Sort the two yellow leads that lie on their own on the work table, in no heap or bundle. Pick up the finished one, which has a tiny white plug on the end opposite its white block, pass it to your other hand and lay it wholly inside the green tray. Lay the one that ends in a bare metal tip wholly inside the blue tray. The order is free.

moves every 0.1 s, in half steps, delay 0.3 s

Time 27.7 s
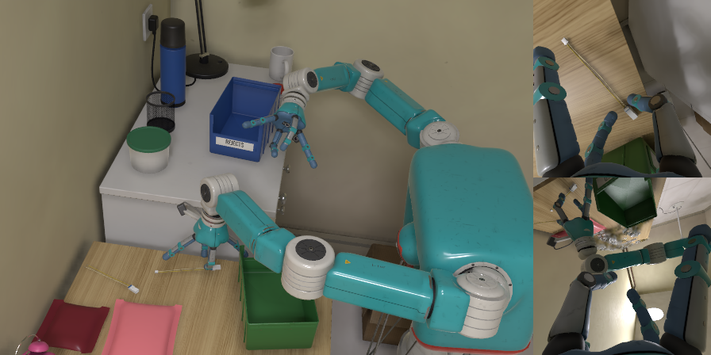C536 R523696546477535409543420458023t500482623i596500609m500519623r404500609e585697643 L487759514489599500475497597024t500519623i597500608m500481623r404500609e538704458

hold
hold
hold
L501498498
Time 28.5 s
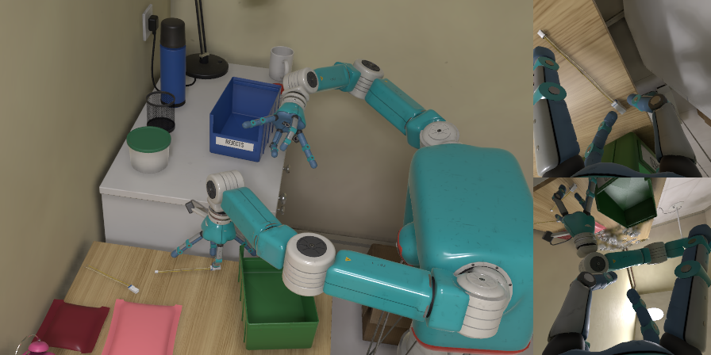C536 R523696546477535409543420458023t500482623i596500609m500519623r404500609e585697643 L490759517492600498478500598024t500519623i597500608m500481623r404500608e538704460

L502504493
L502504493502502499500
L501506496
L500508500500500500500
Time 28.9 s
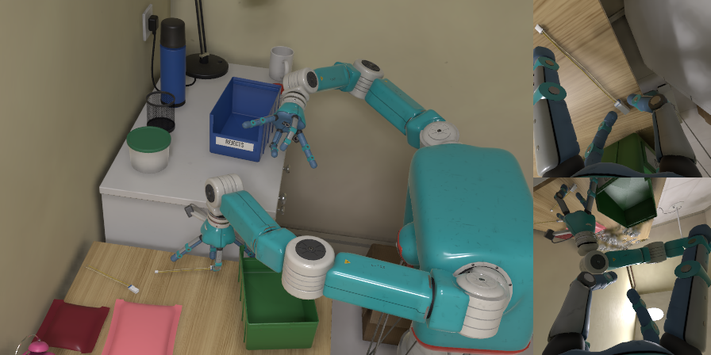C536 R523696546477535409543420458023t500482623i596500609m500519623r404500609e585697643 L490761515493600498478501598024t500519623i597500608m500481623r404500608e538705459

L502508501
L502508499
L502496499
hold
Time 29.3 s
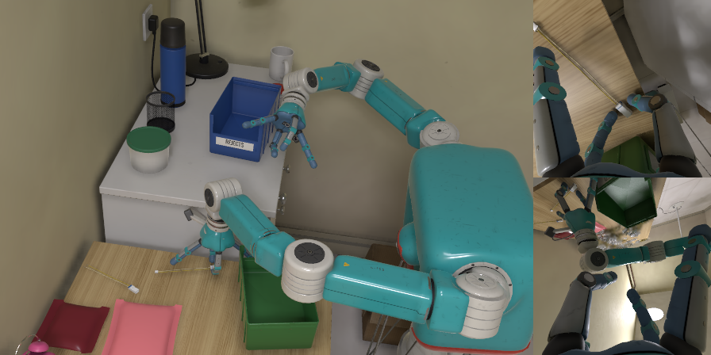C536 R523696546477535409543420458023t500482623i596500609m500519623r404500609e585697643 L490763514493600499479500598024t500519623i597500608m500481623r404500608e538706458

hold
hold
hold
hold
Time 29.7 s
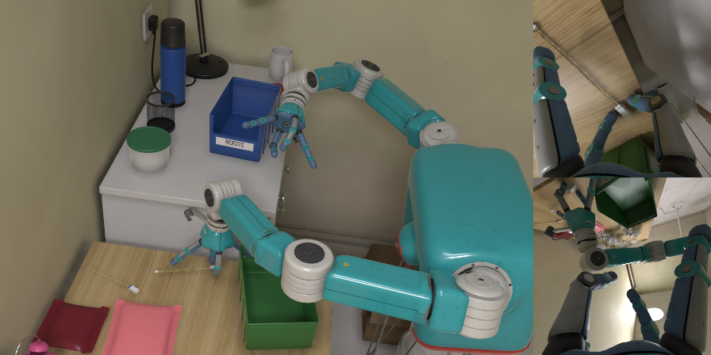C536 R523696546477535409543420458023t500482623i596500609m500519623r404500609e585697643 L490763514493600499479500598024t500519623i597500608m500481623r404500608e538706458

L501500498
L503502495t500495500m500505500
hold
Lt500495500m500505500
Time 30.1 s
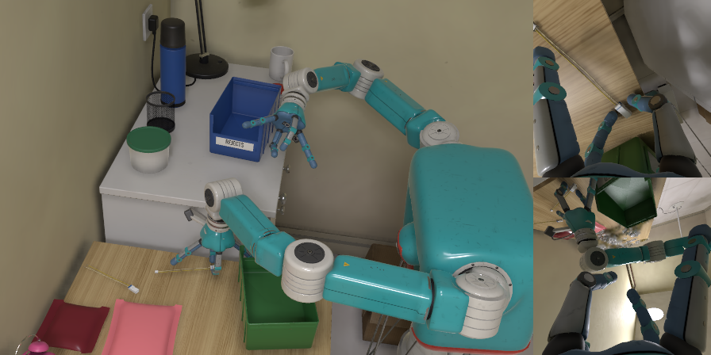C536 R523696546477535409543420458023t500482623i596500609m500519623r404500609e585697643 L490763514493600499479500598024t500519623i597500608m500481623r404500608e538706458

Lt500495500m500506500
Lt500495500m500506500
Lt500495500m500506500
Lt500495500m500506500
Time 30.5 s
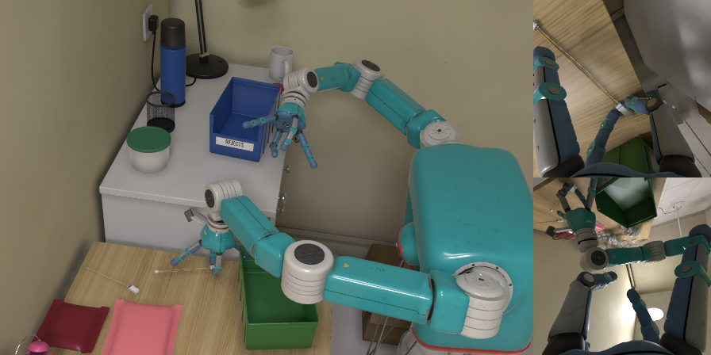C536 R523696546477535409543420458023t500482623i596500609m500519623r404500609e585697643 L490763514493600499479500598015t500514623i597500608m500486623r404500608e538707457

Lt500497498i499500501m500504497
Lt500494496i497500503m500509494r502500502
Lt500491494i495500504m500514491r505500504
Li495500504r505500504
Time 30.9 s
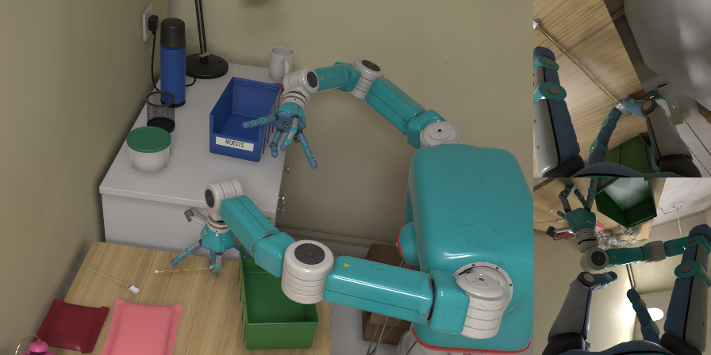C536 R524696546477535409543420458023t500482623i596500609m500519623r404500609e585697643 L491763514493600499479500598008t500510624i597500608m500489625r404500608e538706457

L501496498i495500504r505500504
L502488499i495500504r505500504
L502474499i495500504r505500504
L502464499i494500504r506500504
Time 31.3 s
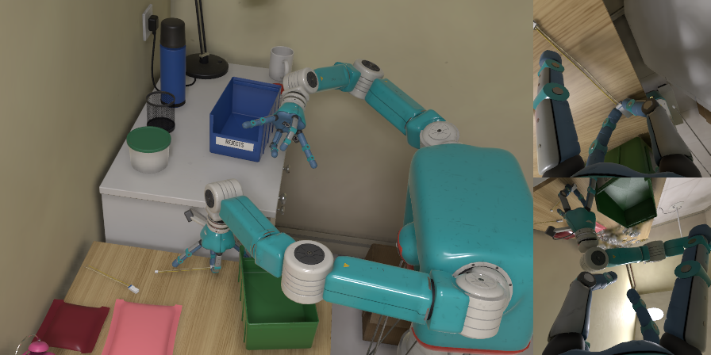C536 R523696546477535409543420458023t500482623i596500609m500519623r404500609e585697643 L490763514493600499479500598006t500509623i592500612m500490623r408500612e538707457

L502468499i494500504r506500504
L502476499r506500503
L500486500i495500503r506500503
Li497500502r506500503
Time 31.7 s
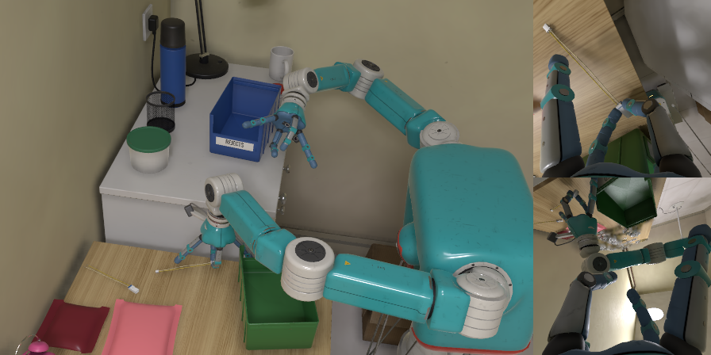C536 R523696546477535409543420458023t500482623i596500609m500519623r404500609e585697643 L491758514493600499479500598006t500509623i586500617m500490623r414500616e538704457

Lr505500503
hold
R501498498 L502496499
R499500490 L502486499
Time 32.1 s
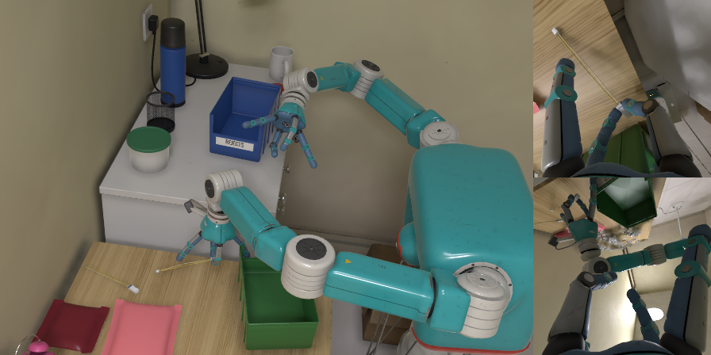C536 R523696546477535409543420458023t500482623i596500609m500519623r404500609e585697643 L490756514493600498479500598006t500509623i581500619m500490623r420500619e538703457

R496504478 L502470499i501500499r502500501
R491514459 L504446499
R485522440 L507428494502500501500
R479526423 L511414480509498502500i498500501
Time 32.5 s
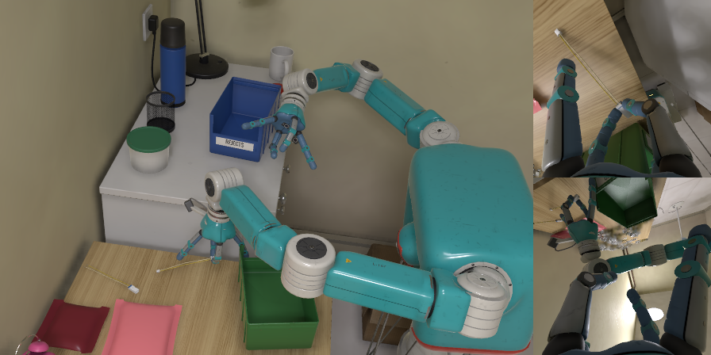C536 R523697544477535409543420458023t500482623i596500609m500519623r404500609e584697643 L490755514493600498479500598006t500509623i581500620m500490623r423500622e538702457

R476528413 L519412464515498502500
R476530407 L529422448529498507500
R477532409 L538434435542496509500
R478530415 L544440426546494510500
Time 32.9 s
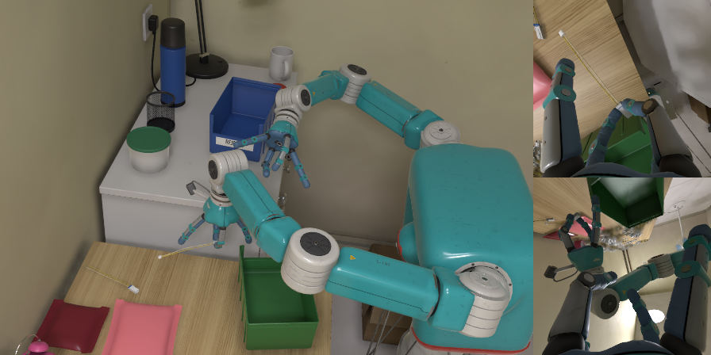C536 R518702530477535409543420459023t500482623i596500609m500519623r404500609e576697636 L492739511492600503478495597006t500509623i581500620m500490623r425500622e538695453

R482526422 L546444427544496509500
R486522433 L541454437537496506500
R488520443 L531464448531498506500
R490514455 L522474467520500505500
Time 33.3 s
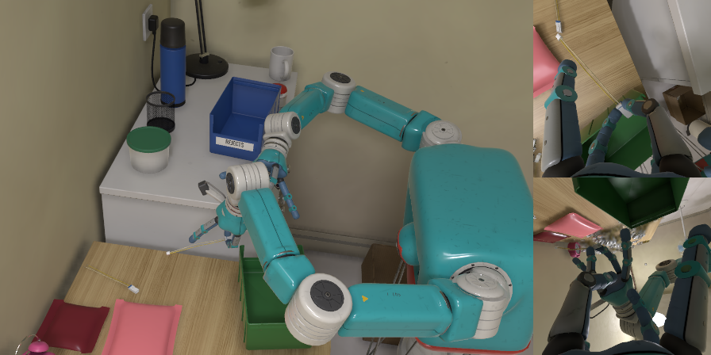C536 R512710511477535409543420459023t500482623i596500609m500519623r404500609e564697622 L500724497485593532477465591006t500509623i579500620m500490623r425500622e539693422

R493510467 L514484482511500501500
R496506478 L506492492
R498502486 L503496497
R500500494 L502496499500500500500
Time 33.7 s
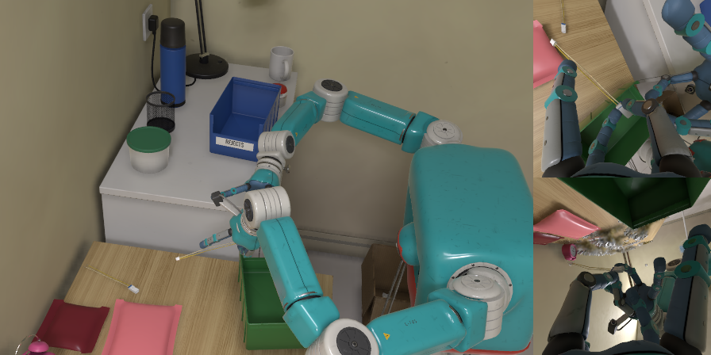C536 R509714499477534409543420459023t500482623i596500609m500519623r404500609e557698611 L506717487481584550477447581006t500509623i579500620m500490623r425500622e548695401

hold
hold
hold
R501498498
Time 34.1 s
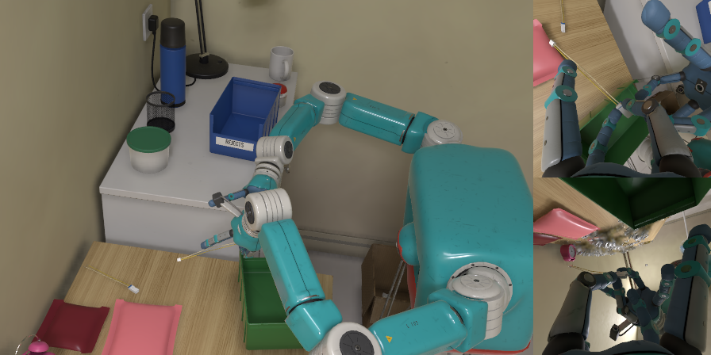C536 R508715496477534409543420459023t500482623i596500609m500519623r404500609e556698608 L506717487481584551477446581006t500509623i579500620m500490623r425500622e549696400

R502500493
R501504487
R499506482501500502500
R499506482
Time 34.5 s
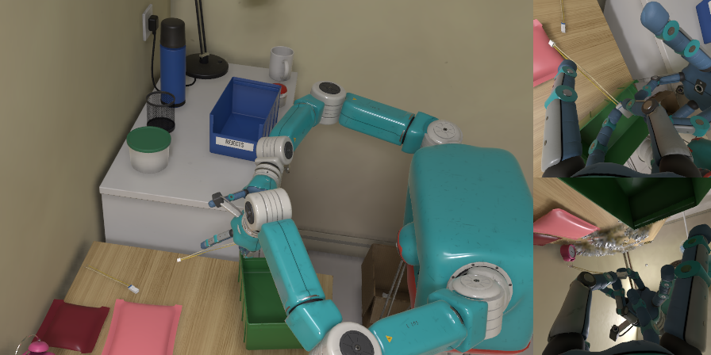C536 R508715496477534409543420459023t500482623i596500609m500519623r404500609e556698607 L506717487481584551477446581006t500509623i579500620m500490623r425500622e549696400

R502504485
R502502491
R500500494
hold
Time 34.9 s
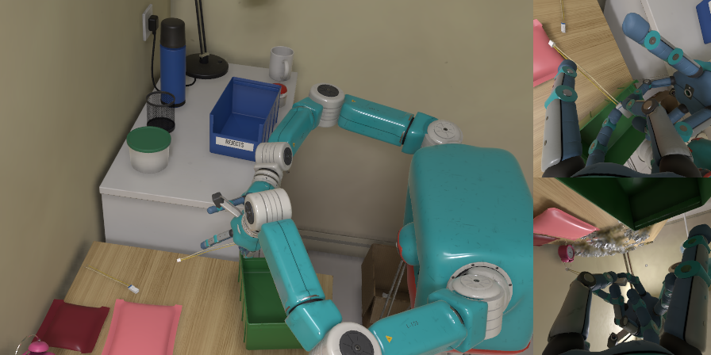C536 R508717492477534409544420459023t500482623i596500609m500519623r404500609e555698604 L506717487481584551477446581006t500509623i579500620m500490623r425500622e549696400

hold
Rt500505500m500495500
hold
Rt500506500m500494500
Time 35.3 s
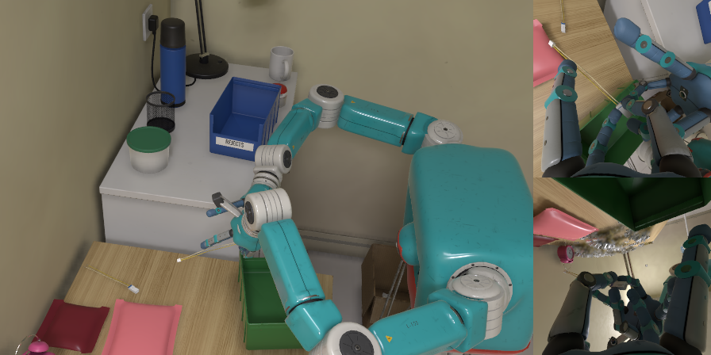C536 R508718491476534409544420458023t500482623i596500609m500519623r404500609e554698603 L506717487481584551477446581006t500509623i579500620m500490623r425500622e549696400

Rt500506500m500494500
Rt500505500m500494500
Rt500506500m500494500
Rt500503499m500494499
